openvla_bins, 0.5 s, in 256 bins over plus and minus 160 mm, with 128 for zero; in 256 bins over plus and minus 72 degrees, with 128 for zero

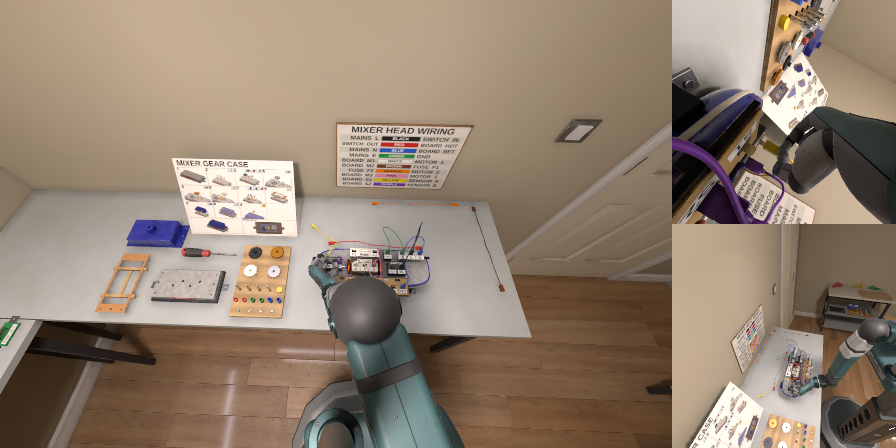R -22 104 882, 33 -62 72, -94 -28 19, 0, tips 18 42 107, 19 52 109, 7 45 63. Base. Head 82 58. Camera 931, 0 -53 -85

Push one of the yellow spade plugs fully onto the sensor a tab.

129 126 121 128 128 128 0 127 124 132 127 130 132 128 129 126 128 128 128 128 128
